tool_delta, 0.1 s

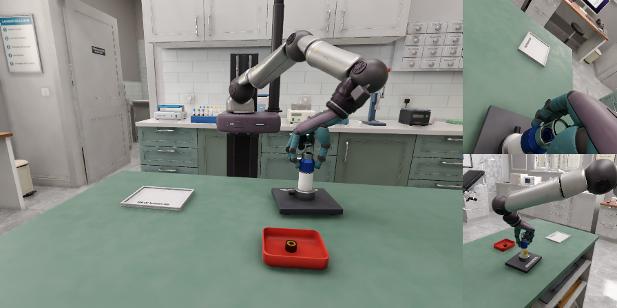R 191 175 598, 0 100 0, -96 0 29, 31, tips 14 23 124, 24 69 125, 6 69 125, -10 43 56, -22 42 51. Camera 1131, 0 25 97, 100 -1 0

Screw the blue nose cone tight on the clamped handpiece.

R500498500500500474509t501494500i499506500m500506500r500500501l501500500
